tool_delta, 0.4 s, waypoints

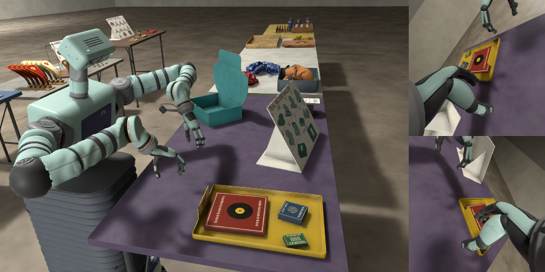R -147 546 891, 0 100 1, 96 0 27, 56, tips 12 5 104, 18 74 106, 3 74 105. L -74 545 1099, 1 100 1, -58 0 82, 57, tips 13 -4 104, 17 -74 105, 4 -74 105. Base. Camera 698, -3 43 90, 100 6 0

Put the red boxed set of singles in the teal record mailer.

R405562550499504539501t500500500i499499500m500499500 L483399552502506447501t500500500i500500500m500501500 B500500500
